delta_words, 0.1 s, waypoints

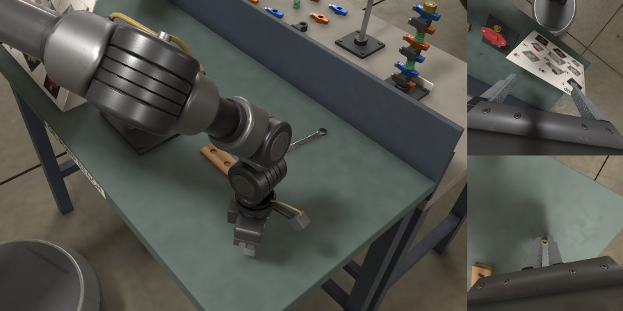R 52 774 513, 0 100 0, -25 0 -97, 12. L -437 356 1086, 0 100 0, -86 0 50, 110. Base. Camera 803, 2 72 70, 100 -2 0

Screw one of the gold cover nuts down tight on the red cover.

R left 20 up 20 away 40 ccw 25 close 12 L left 1 away 1 tipaway 0 B500500500
